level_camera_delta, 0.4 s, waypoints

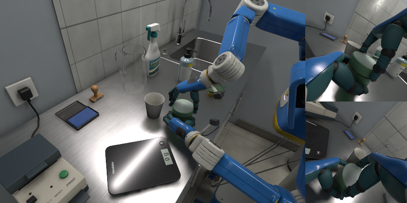R 139 463 531, -1 100 0, -90 -1 43, 77, tips 15 0 126, 21 95 127, 4 90 125. L 141 517 532, 27 34 90, 96 0 -29, 71, tips 15 -4 124, 20 -90 125, 4 -91 125. Camera 1461, 3 64 77, 100 -5 0

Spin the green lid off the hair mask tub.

R501501500500404499485t503549494i499471501m501483497 L499501501500510500485t502450487i500534495m501518498
